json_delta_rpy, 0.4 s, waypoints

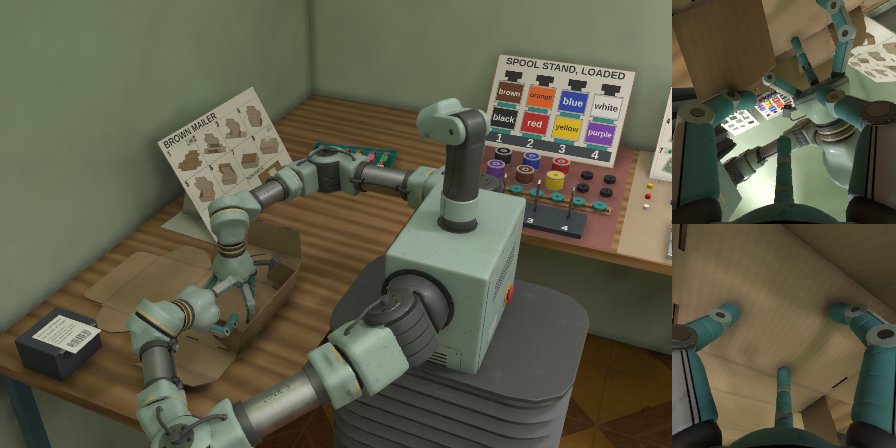R 509 -6 817, 0 1 -100, 0 100 1, 98, tips 0 -57 147, 50 29 147, -49 28 147. L 465 90 919, -1 -91 -42, 100 0 0, 69, tips 0 44 147, 32 -21 146, -38 -22 147. Base. Camera -234 1002 1817, 37 -76 -54, -90 -43 -1

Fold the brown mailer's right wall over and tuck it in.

{"right": {"position": {"x": -0.2, "y": -0.5, "z": -14.6}, "rotation": {"roll": -0.8, "pitch": -0.1, "yaw": 0.0}, "thumb": {"thumb_x": 0.0, "thumb_y": 0.6, "thumb_z": 0.2}, "index": {"index_x": -5.0, "index_y": 3.0, "index_z": 1.0}, "middle": {"middle_x": -0.8, "middle_y": 2.8, "middle_z": 0.7}}, "left": {"position": {"x": 10.4, "y": -0.8, "z": -4.0}, "rotation": {"roll": 0.1, "pitch": 0.3, "yaw": 0.2}, "grip": 0.51, "index": {"index_x": 11.3, "index_y": 6.1, "index_z": 0.4}, "middle": {"middle_x": -0.7, "middle_y": -0.6, "middle_z": -0.1}}, "base": {"forward": 0.1, "left": 0.1, "turn_left": 0.0}}
